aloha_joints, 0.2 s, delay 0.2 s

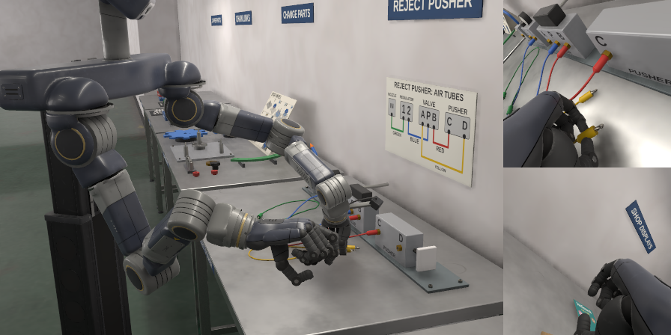R joints -7 26 37 104 33 -68 -53, 591 -282 227, 61 1 -79, 75 31 58, 14, tips 17 26 106, 17 67 107, 6 44 75, -10 40 66, -22 39 59. L joints 30 68 -101 70 52 -102 147, 507 261 21, 3 -2 -100, 19 -98 3, 0, tips 18 -37 105, 19 -58 107, 6 -44 64, -10 -41 57, -22 -41 52. Torso joints 651. Base. Camera 802 -1098 631, -36 90 -25, 93 36 -4
[0.532, 1.191, -1.761, 1.230, 0.901, -1.777, 2.572, 0.00, 0.018, -0.037, 0.105, 0.019, -0.058, 0.107, 0.006, -0.044, 0.064, -0.010, -0.041, 0.057, -0.022, -0.041, 0.052, -0.122, 0.448, 0.638, 1.823, 0.574, -1.192, -0.930, 0.15, 0.017, 0.026, 0.106, 0.017, 0.067, 0.107, 0.006, 0.044, 0.075, -0.010, 0.040, 0.066, -0.022, 0.039, 0.059, 0.651, 0.000, 0.000, 0.000]

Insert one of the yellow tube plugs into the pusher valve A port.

[0.975, 1.224, -1.796, 1.641, 0.847, -1.725, 2.655, 0.00, 0.021, -0.059, 0.091, 0.024, -0.036, 0.090, 0.006, -0.045, 0.062, -0.010, -0.043, 0.056, -0.021, -0.041, 0.051, -0.122, 0.449, 0.638, 1.822, 0.574, -1.191, -0.931, 0.15, 0.017, 0.026, 0.106, 0.017, 0.068, 0.107, 0.006, 0.044, 0.075, -0.010, 0.040, 0.066, -0.021, 0.039, 0.060, 0.651, 0.000, 0.000, 0.000]
